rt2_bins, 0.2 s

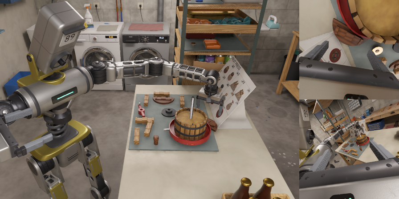R 320 -214 413, 8 99 -7, 96 -9 -25, 110. L 476 599 102, -2 14 -99, -99 -14 0, 110. Base. Camera 915 -430 836, -54 65 -53, 77 64 0

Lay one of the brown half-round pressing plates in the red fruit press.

0 128 128 128 128 128 128 0 130 122 119 132 130 94 0 128 128 128
